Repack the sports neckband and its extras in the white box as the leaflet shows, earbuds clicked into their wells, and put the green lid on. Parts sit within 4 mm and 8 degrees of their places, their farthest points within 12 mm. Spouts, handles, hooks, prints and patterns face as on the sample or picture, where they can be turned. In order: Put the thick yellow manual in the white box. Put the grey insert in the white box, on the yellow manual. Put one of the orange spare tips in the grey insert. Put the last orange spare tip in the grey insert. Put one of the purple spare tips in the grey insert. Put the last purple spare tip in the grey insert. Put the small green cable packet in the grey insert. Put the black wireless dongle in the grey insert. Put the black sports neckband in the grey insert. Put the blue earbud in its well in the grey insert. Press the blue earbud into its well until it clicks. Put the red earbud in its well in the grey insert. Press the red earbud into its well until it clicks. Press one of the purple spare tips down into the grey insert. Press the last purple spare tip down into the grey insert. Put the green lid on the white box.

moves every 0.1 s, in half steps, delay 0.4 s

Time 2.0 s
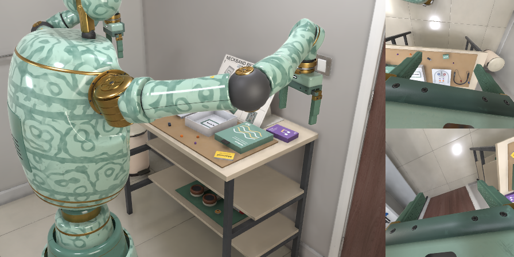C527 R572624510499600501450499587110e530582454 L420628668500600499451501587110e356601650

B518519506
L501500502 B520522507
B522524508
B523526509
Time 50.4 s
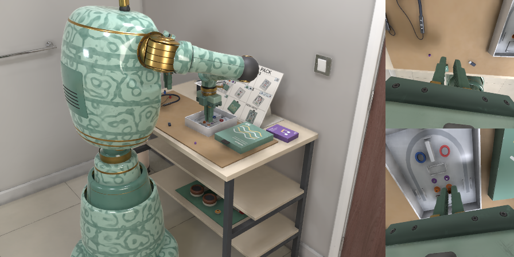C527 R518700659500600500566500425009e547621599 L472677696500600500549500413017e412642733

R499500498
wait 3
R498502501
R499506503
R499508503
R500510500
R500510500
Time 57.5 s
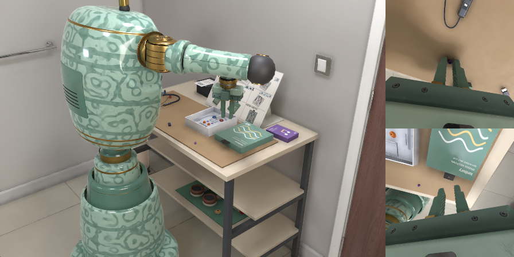C527 R533676617500600499594500465020e551604550 L451709703500600500576500435014e381652721

hold
L500498500
L507486495500502500500
L519470487
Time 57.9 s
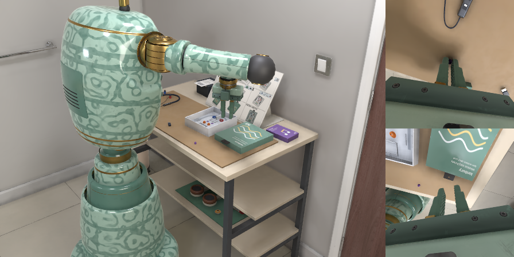C527 R533676617500600499594500465020e551604550 L451709703500600500576500435007e381652721

L544450474500502500500
L569440461500504500500
L592454449500506500500
L609476441498508501500
L612490439498508501500e632520464
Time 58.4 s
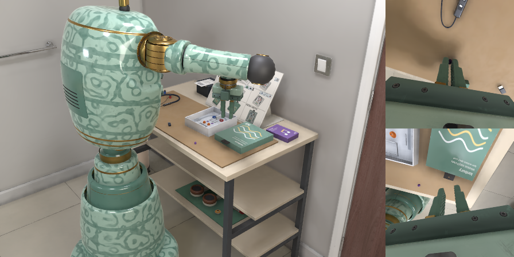C527 R533676617500600499594500465020e551604550 L454705701500600500575500434007e387652723

L612496439500508500500e623516453
L614498437500508500500e617508442
L612500438499508498500
L610502438499508498500
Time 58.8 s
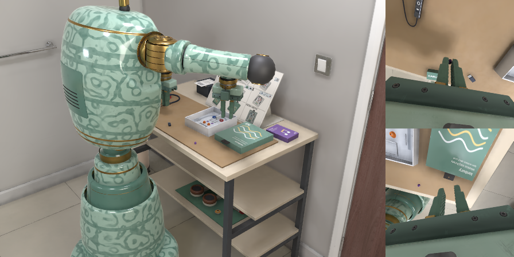C527 R533676617500600499594500465020e551604550 L472697691500600500573500431007e407655722

L605506442499508498500
L586516455
L561524468499504498500
L532522482
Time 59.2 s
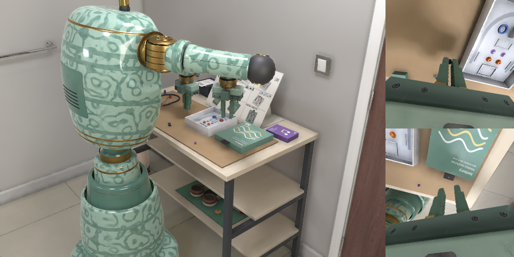C527 R533676617500600499594500465020e551604550 L499696676499600500567501426007e439656706

L511514494
L500508500
hold
hold
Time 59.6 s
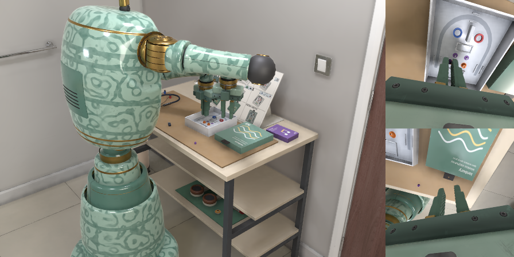C527 R533676617500600499594500465020e551604550 L516700667498600500564501423007e450654695

hold
L498502501
L499506503
L501510502
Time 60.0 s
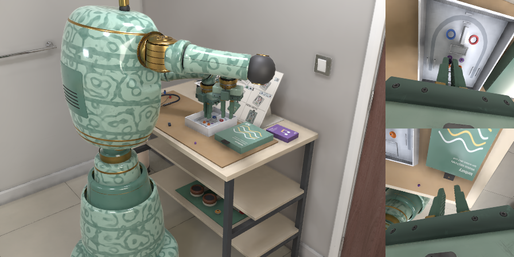C527 R533676617500600499594500465020e551604550 L516701667499600500564500424007e450654695

L500510500
L499510498
L498510501
L500510500
L498512501
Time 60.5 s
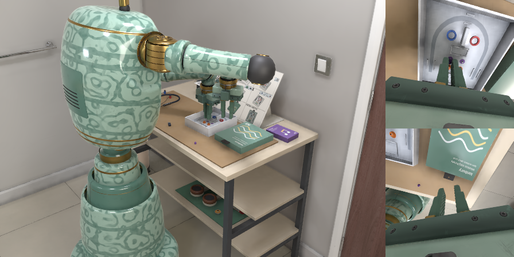C527 R533676617500600499594500465020e551604550 L516703667499600500565500424007e450655695

hold
hold
L498508501
hold
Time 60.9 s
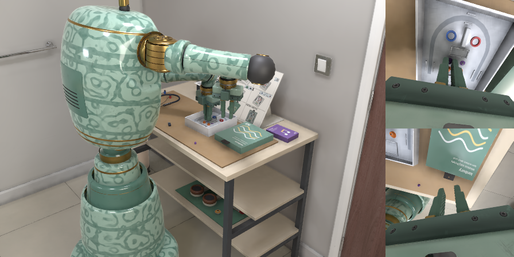C527 R533676617500600499594500465020e551604550 L516704667500600500564500424007e450655695

hold
L498510501
hold
hold
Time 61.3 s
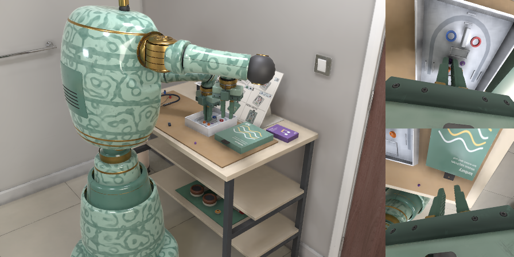C527 R533676617500600499594500465020e551604550 L516704667500600500565500424008e449655694

L498510501500500500500
hold
hold
L498510501500500500496
L499510503500500500497
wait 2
L497512503
L496512501
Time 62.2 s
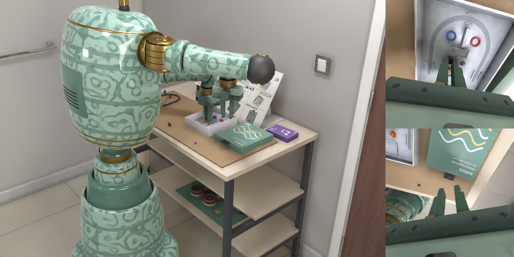C527 R533676617500600499594500465020e551604550 L516705667500600500564500423008e449655695

hold
hold
L497512499
L498512501
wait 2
L499508503
L499510503
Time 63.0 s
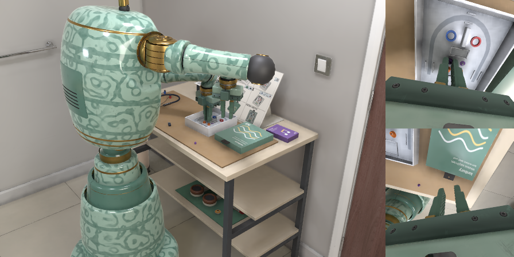C527 R533676617500600499594500465020e551604550 L516705667500600500564500423008e449655694

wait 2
R484500503500494500500 L498506501
R463504509500488500500 L498502501501500502509
R429520516500478500500 L498500501
R401538520500468500500 L498498501
R389564522500464500500 L498486501
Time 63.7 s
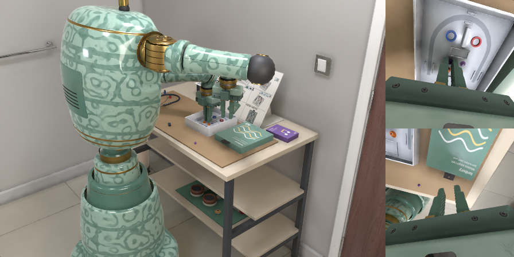C527 R533676617500600499594500465020e551604550 L516705667500600500564500423008e449655694

R397582519503466501500 L492468503
R424588514503476501500 L475442507500496500500
R456582507502486499500 L450416513500494500500
R480560503 L417404523500492500500e467466594
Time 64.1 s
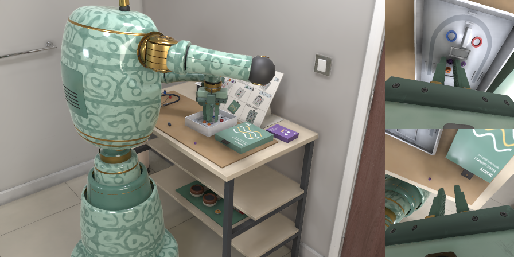C527 R516682620500600499599500484020e553608560 L516705667499600500564500423017e449655694

R494536502 L389408533500490500522e458434627
R500516500 L371430537501488502500e439432621
L365456539499488504528e421448595
L377480535499488504500e414470568
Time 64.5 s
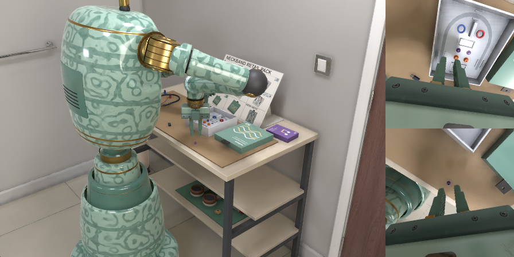C527 R502701623500600500600500499020e550626574 L506688670501600500567499426017e445651707

L395494528499490504500e419484547
L430500518499494504500
L461500509499496503500
L484500503
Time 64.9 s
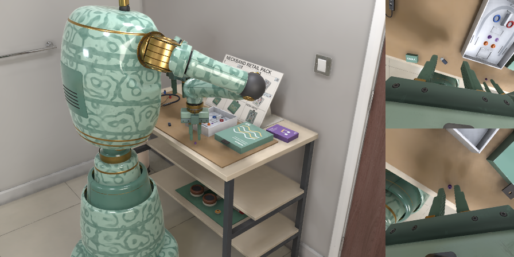C527 R502703623500600500600500499020e549627574 L479677678501600501573500432051e429641728

hold
L498500501501500502500
hold
hold
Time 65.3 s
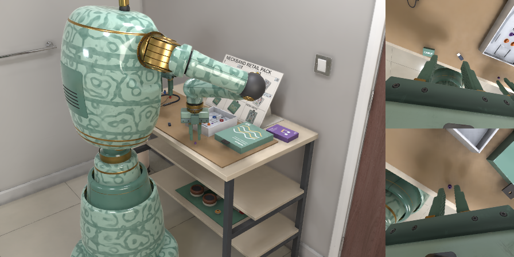C527 R502703623500600500600500499020e549627574 L469677681500600500576500435051e420640732

hold
hold
R499500503
hold
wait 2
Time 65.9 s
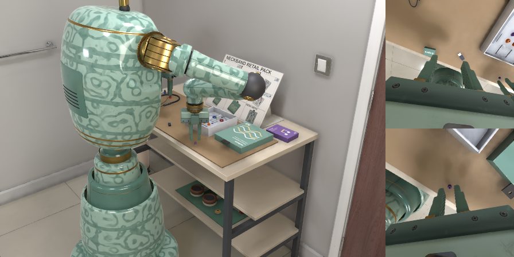C527 R503703623500600500600500499020e549627574 L469677681500600500576501435051e420639732

R501504497
R501512496
R499518496501498502500
R499522498
R500516500500500500500
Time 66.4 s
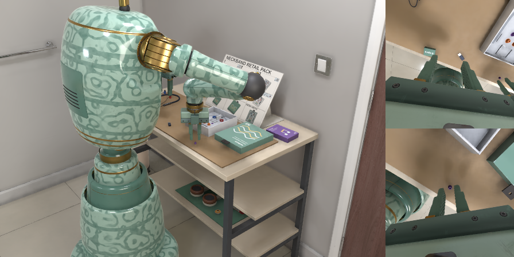C527 R502703624500600500600500499020e549627574 L469677681500600500576501435051e420639732

R500508500500500500497
R500502500500500500500
R499500498500500500497
hold
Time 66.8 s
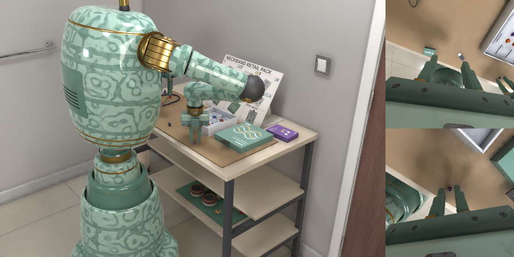C527 R503707623500600500600500499020e548630573 L469677681500600500576501434051e420639732

R498498501500500500497
hold
R500498500500500500497
hold
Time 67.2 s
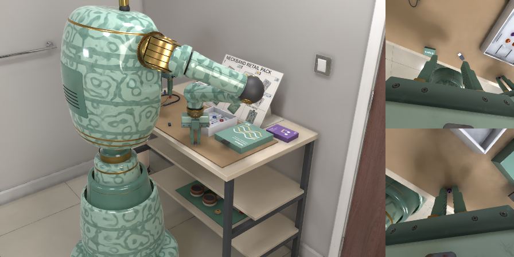C527 R503708623500600500600500499014e548630573 L469677681500600500576501434051e420639732

R500498500500502500500
R503486508500506500500
R509470518500512500500
R522450543500526500500
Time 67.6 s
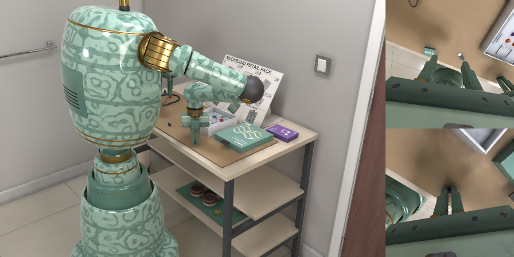C527 R503708623499600500600501500008e548630573 L469677681500600500576501435051e420639732

R533440571500542500500
R543454593500556500500
R550476605499566498500
R550494607499566498500
